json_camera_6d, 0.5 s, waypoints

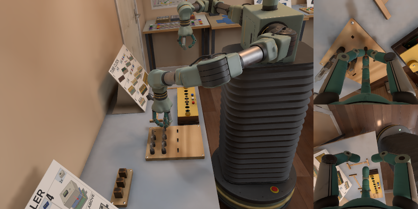R 190 -363 1504, 11 83 54, 66 34 -67, 30, tips 0 -23 132, 20 11 133, -20 11 133. L 36 92 1097, 12 83 54, 32 -55 77, 7, tips 0 12 146, 10 -5 146, -10 -5 146. Base. Camera 732, -11 -83 -54
{"right": {"position": [0.190, -0.363, 1.504], "rotation": [0.740, -0.435, 0.513, 0.663, 0.343, -0.665], "gripper": 0.030, "thumb": [0.000, -0.023, 0.132], "index": [0.020, 0.011, 0.133], "middle": [-0.020, 0.011, 0.133]}, "left": {"position": [0.036, 0.092, 1.097], "rotation": [-0.941, -0.082, 0.329, 0.318, -0.549, 0.773], "gripper": 0.007, "thumb": [0.000, 0.012, 0.146], "index": [0.010, -0.005, 0.146], "middle": [-0.010, -0.005, 0.146]}, "base": [0.000, 0.000, 0.000]}

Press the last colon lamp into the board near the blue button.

{"right": {"position": [0.190, -0.363, 1.504], "rotation": [0.740, -0.435, 0.513, 0.663, 0.344, -0.665], "gripper": 0.030, "thumb": [0.000, -0.023, 0.132], "index": [0.020, 0.011, 0.133], "middle": [-0.019, 0.012, 0.133]}, "left": {"position": [0.035, 0.089, 1.095], "rotation": [-0.941, -0.082, 0.329, 0.318, -0.549, 0.773], "gripper": 0.001, "thumb": [0.000, -0.003, 0.137], "index": [-0.010, 0.006, 0.132], "middle": [0.010, 0.006, 0.132]}, "base": [0.000, 0.000, 0.000]}
